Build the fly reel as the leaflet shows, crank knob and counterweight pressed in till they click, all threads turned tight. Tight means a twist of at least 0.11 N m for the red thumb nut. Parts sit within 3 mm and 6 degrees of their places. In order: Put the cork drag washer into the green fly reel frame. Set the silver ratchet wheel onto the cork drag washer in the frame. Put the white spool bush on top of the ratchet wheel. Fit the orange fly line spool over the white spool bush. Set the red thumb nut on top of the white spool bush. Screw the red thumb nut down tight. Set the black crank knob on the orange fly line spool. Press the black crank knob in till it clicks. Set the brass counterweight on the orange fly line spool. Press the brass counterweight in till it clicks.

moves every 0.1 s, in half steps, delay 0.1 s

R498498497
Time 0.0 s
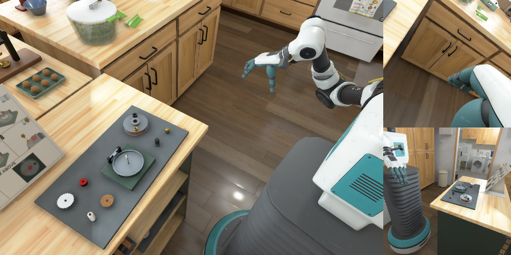C551 R568647427500600500425500566096t515488623i521606624m504606625r487607622l472604602e641654425

Rm500498500
Ri498500500m500481499r500489501l500498501
R501496497i496500500m500456485r500458494l502476507
Ri495500500m502444462r502436467l506446496
Rm502457456r503448447l507438468
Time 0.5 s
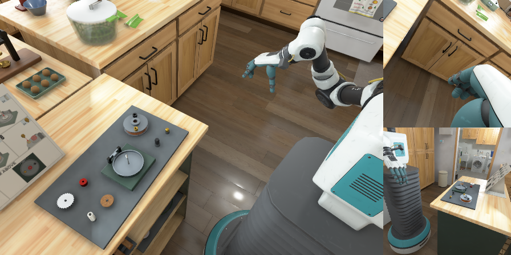C551 R568647427500600500425500566081t515488623i518606624m504563611r488564615l474579609e641654425

Ri498500500m502481468r502477454l504461454
Rr501496475l502488462
Rm500499494r500500493l500501483
Rm500500495r500500498
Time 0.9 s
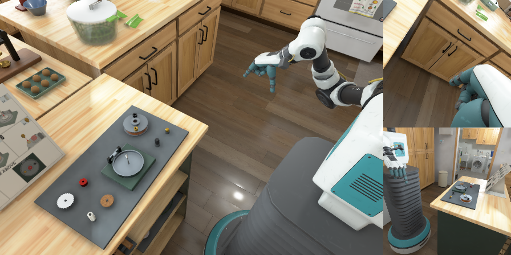C551 R568647427500600500425500566072t515488623i516605624m506544578r490540568l478539562e641654425

R498498497r500500498
R495498496498500501500l501500499
R491498494497498502500
R487498491494498506500
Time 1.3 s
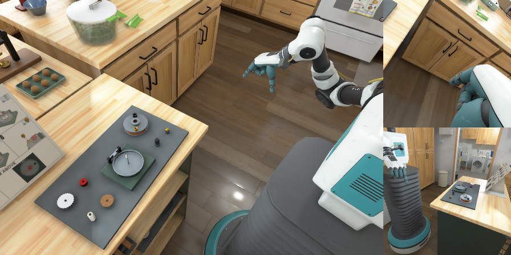C551 R568647427499600498425500566072t515488623i516605624m506544574r490540566l479539560e640654424

R481498488491496508500
R477498486488496510500
R472498482482494513500
R467498478480494517500
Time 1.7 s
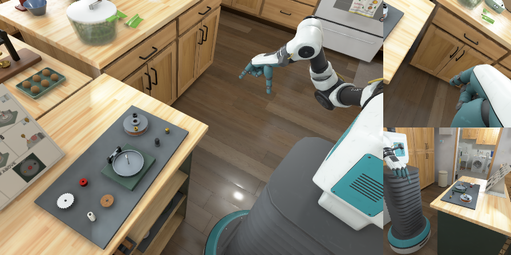C551 R563647424492599490423500564072t515488623i516605624m506544574r490540566l479539560e640655424

R463496476477496519500
R461492475473496522500
R458488475470496524500
R454484472465496527500
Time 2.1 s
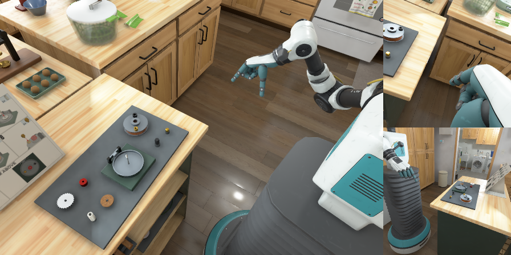C551 R555646419478593471421500561072t515488623i516605624m506544574r490540566l479539560e640658421

R454478472459498528500
R453472475455500531500
R455466481452502533500
R454460487448504533500
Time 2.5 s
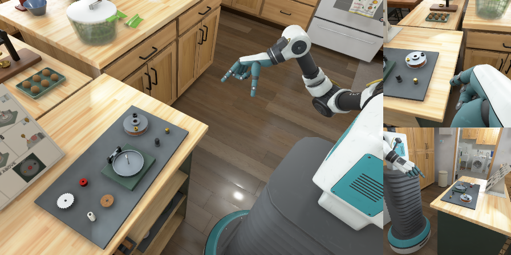C551 R545640413461574445420502560072t515488623i516605624m506544574r490540566l479539560e639661418

R457454496442508535500
R459450507435512536500
R465448523433514536500
R467446542428518536500
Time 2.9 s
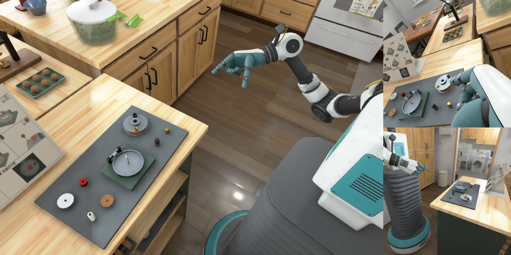C551 R536629414443532425423510563072t515488623i516605624m506544574r490540566l479539560e638664414

R473452562423522535500
R480462581418526535500
R491474601415530535500
R499492621410534533500
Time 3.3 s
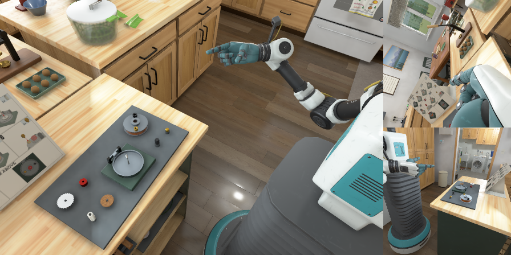C551 R531619431429474434429529565072t515488623i516605624m506544574r490540566l479539560e637668409

R510514638407538533500
R523542649403540531500
R537564652399540531500
R553580647392538535500
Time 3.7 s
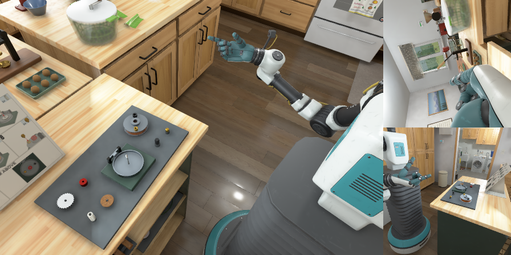C551 R535625464430430489436556553072t515488623i516605624m506544574r490540566l479539560e637672403

R561580627389532545500
R561564596388522555500
R552540564394510565500
R541522538399502572500
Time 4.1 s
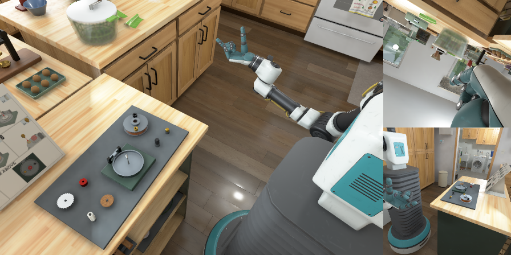C551 R549639489460428557420558516072t515488623i516605624m506544574r490540566l479539560e636675397

R529514520402494577500
R518514510401488579500
R507522503403486578500
R494530499404486573500
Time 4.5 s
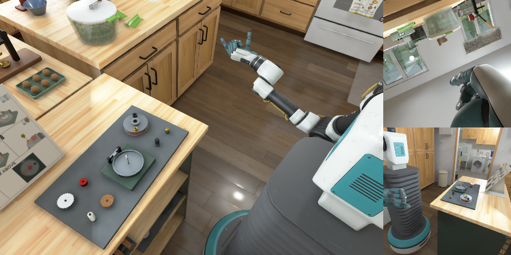C551 R554646494484469594401507485072t515488623i516605624m506544574r490540566l479539560e634677393

R485538495404488566500
R480542494406490557500
R477546493412494549500
R477546493415498542500
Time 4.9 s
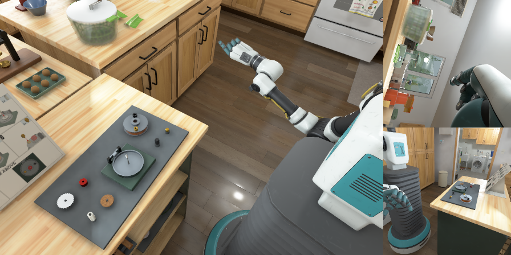C551 R551657493478526594410457491072t515488623i516605624m506544574r490540566l479539560e631677393

R477546493418502535500
R479544492421504531500
R481540488426506528500
R482534483426508526500
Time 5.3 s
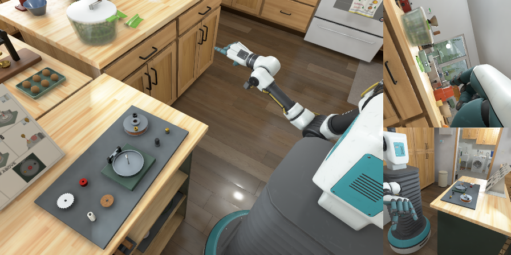C551 R546669491469567568423440523072t515488623i516605624m506544574r490540566l479539560e628675396

R483528480430508523500
R483524477435510520500
R485520476440510517500
R484516475440510514500
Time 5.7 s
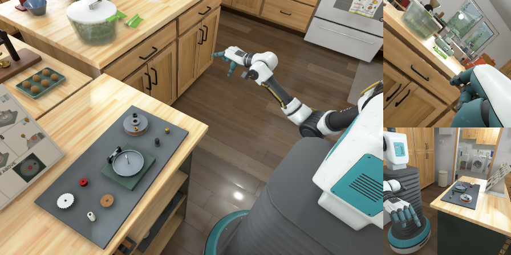C551 R542676486460586533434448555072t515488623i516605624m506544574r490540566l479539560e625674399

R486512474444510512500
R488510474450510511500
R491506475453512508500
R491504475458510508500
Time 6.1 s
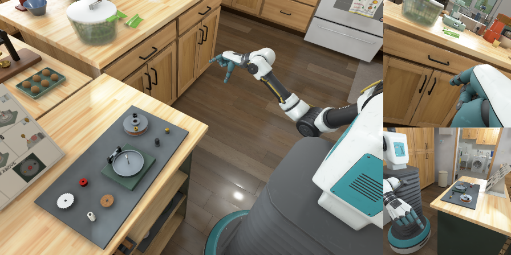C551 R539679480455589503443468576072t515488623i516605624m506544574r490540566l479539560e622672402

R491502478461510506500
R492500479466508503500
R493498481471508502500
R495498482475506502500
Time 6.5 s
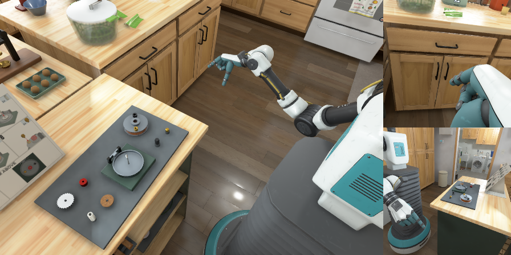C551 R537680475451586483449487585072t515488623i516605624m506544574r490540566l479539560e620670404

R498496485479506501500
R497496488482504502500
R498496489487504501500
R500496493491502501500
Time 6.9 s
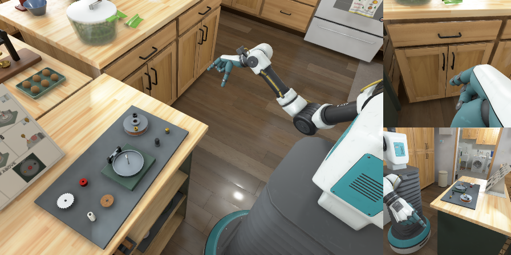C551 R536680473450582474452498588072t515488623i516605624m506544574r490540566l479539560e620670405

R498496494
hold
hold
R501496497
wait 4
R501494494
hold
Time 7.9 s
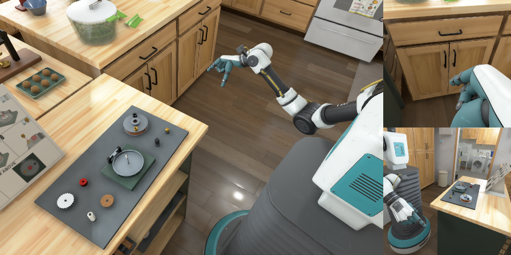C551 R536680472449582473452500588072t515488623i516605624m506544574r490540566l479539560e620670405

hold
hold
R501476497t500511501i499489501
R501456497
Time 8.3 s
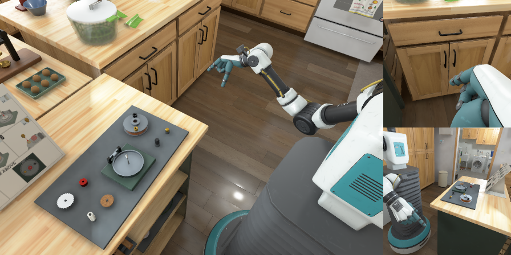C551 R537678472450582473452500588069t515490624i515603625m506544574r490540566l479539560e620670405

R499442498500502500500t500513501i500487501
R498444497t500512500i500487500
R499448498499500498500t500513500i500488500
R501452497t500512500i500488500m500500499r500500499l500500499
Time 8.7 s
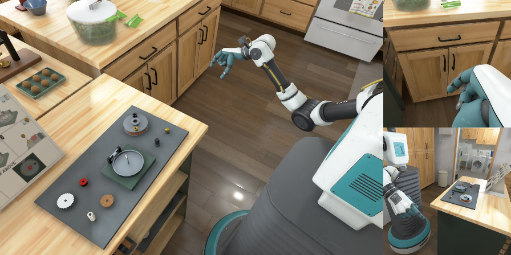C551 R536668472450582473453500588043t515507624i515585625m506544574r490540566l479539560e617667408

R501460497t500504500i500497500m501500500r500501500
R501468497t500513499i501486499m500500499r500500499l500500499
R501480497t500499500i500502500m500500501r500500501l500500501
Rt500498500
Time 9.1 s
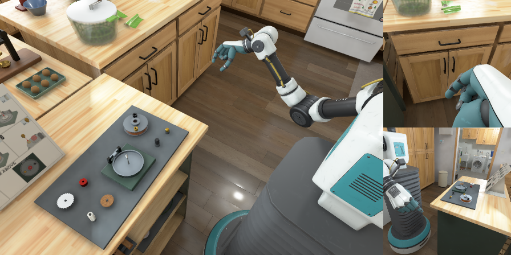C551 R536662472450582472452501588026t515517624i515574625m506544574r490540566l479539559e616665410

hold
hold
Rl500500499
B500500502
B500500508
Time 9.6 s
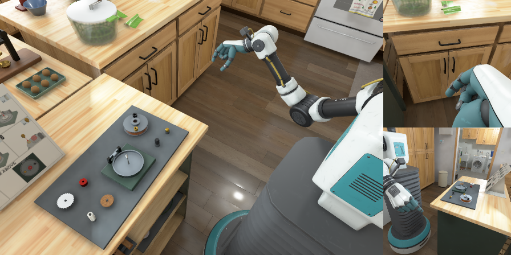C551 R536662472450582472452501588036t515512624i515582625m506544575r490540567l478539560e616665410

B500500518
B500500528
B500500538
B500500546
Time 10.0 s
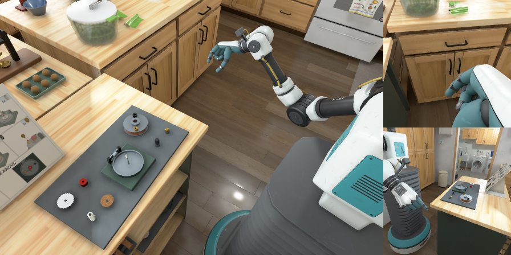C551 R528662467452582469447501585036t515512624i515582625m506544575r490540567l478539559e610665411

B500500554
B500500561
B500500567
B500500573
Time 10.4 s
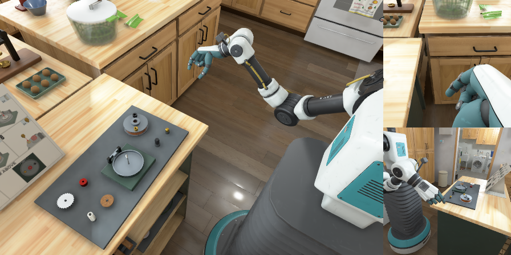C551 R506662453457582462434501575036t515512624i515582625m506544575r490540567l478539559e595665410

B500500578
B500500581
B500500584
B500500584
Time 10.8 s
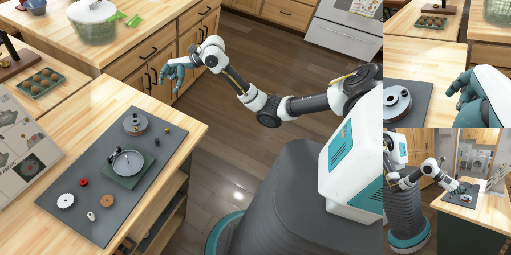C551 R479662426467582453419501558036t515512624i515582625m506544575r490540567l478539559e575665405

B500500584
B500500581
B500500580
B500500576
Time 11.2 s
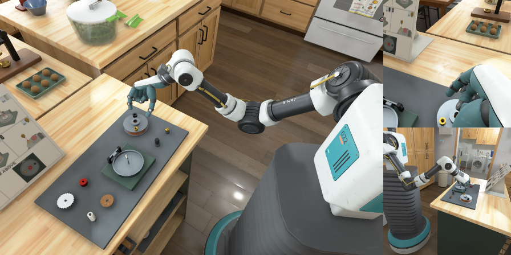C551 R458662392480582447407501537036t515512624i515582625m506544575r490540567l478539559e557665395

B500500572
B500500566
B500500558
B500500551
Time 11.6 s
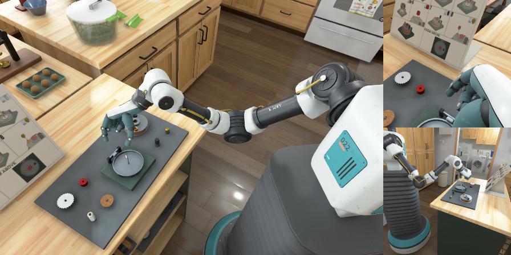C551 R448662360491582444401501517036t515512624i515582625m506544575r490540567l478539559e544665383

B500500543
B500500534
B500500525
B500500515
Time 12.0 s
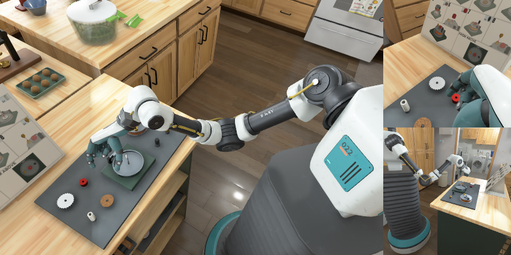C551 R445662341498582443400501505036t515512624i515582625m506544575r490540567l478539559e539665376

hold
hold
B500500500
E490502
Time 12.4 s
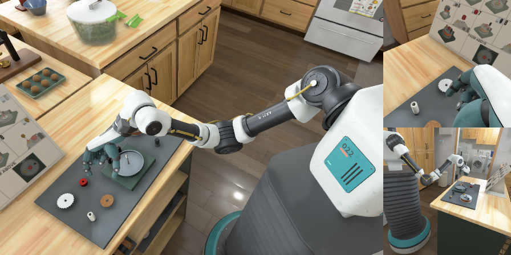C551 R445662338499582443400501503036t515512624i515582625m506544575r490540567l478539559e538665376

E465508
E431515
E400522
E380527
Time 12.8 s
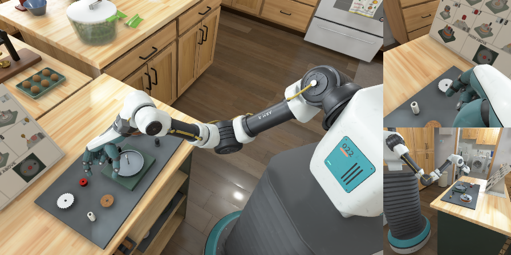C551 R445662338499582443400501503036t515512624i515582625m506544575r490540567l478539559e538665376

E378527
E396524
E429516
hold
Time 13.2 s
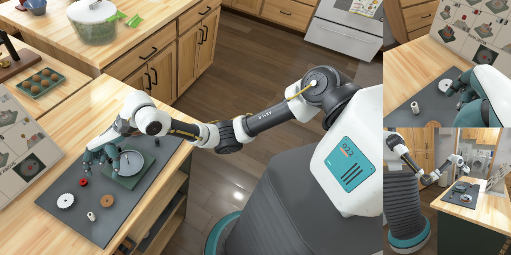C551 R445662338499582443400501503036t515512624i515582625m506544575r490540567l478539559e538665376

hold
hold
hold
hold
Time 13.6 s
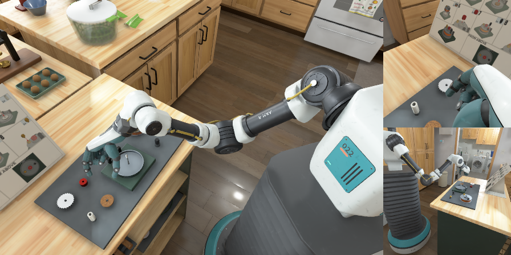C551 R445662338499582443400501503036t515512624i515582625m506544575r490540567l478539559e538665376

hold
R501520498
R501542498
R501560498
R499562498
